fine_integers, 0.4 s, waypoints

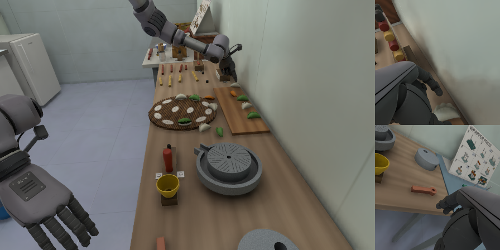R 342 -291 108, 0 0 -100, 100 0 0, 96, tips 15 -12 123, 26 105 124, 5 106 125, -16 106 122, -40 102 103. L 369 693 62, 43 -2 -90, 39 -90 21, 27, tips 15 -17 125, 23 -75 125, 5 -44 74, -11 -40 66, -27 -38 60. Base. Camera 677 -385 483, -42 73 -54, 88 47 -4
34222,-29130,10771,-22213,-22214,1,9600,1501,-1204,12307,2592,10542,12444,500,10633,12533,-1610,10617,12174,-3972,10201,10319,36917,69258,6237,28781,6548,6410,2744,1519,-1701,12453,2304,-7535,12543,500,-4355,7422,-1129,-3997,6607,-2706,-3770,5971,0,0,0

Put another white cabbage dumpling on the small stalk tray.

34226,-29146,10779,-22213,-22216,1,9600,1499,-1201,12307,2591,10539,12445,500,10631,12533,-1610,10615,12175,-3972,10200,10320,36966,69289,3849,28785,6543,6413,2374,1519,-2101,12453,2304,-7235,12544,500,-4425,7434,-1131,-3998,6636,-2708,-3772,5999,2,3,0
